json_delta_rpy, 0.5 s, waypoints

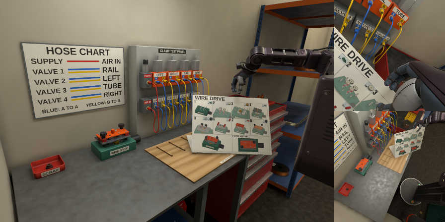R 528 -322 321, 0 0 -100, 89 -46 0, 32, tips 13 18 104, 20 63 105, 5 64 105, -8 34 55, -18 33 49. Base. Camera -2 538 497, 75 -59 -30, -60 -80 4

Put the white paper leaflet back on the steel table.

{"arm": {"position": {"x": 48.7, "y": -24.8, "z": -11.1}, "rotation": {"roll": -0.3, "pitch": 0.2, "yaw": -6.2}, "grip": 0.45, "thumb": {"thumb_x": 0.0, "thumb_y": -3.4, "thumb_z": 0.9}, "index": {"index_x": 0.0, "index_y": 0.4, "index_z": 0.5}, "middle": {"middle_x": 0.0, "middle_y": 0.4, "middle_z": 0.9}, "ring": {"ring_x": 0.0, "ring_y": 0.0, "ring_z": -0.1}, "little": {"little_x": 0.1, "little_y": 0.6, "little_z": 0.0}}}
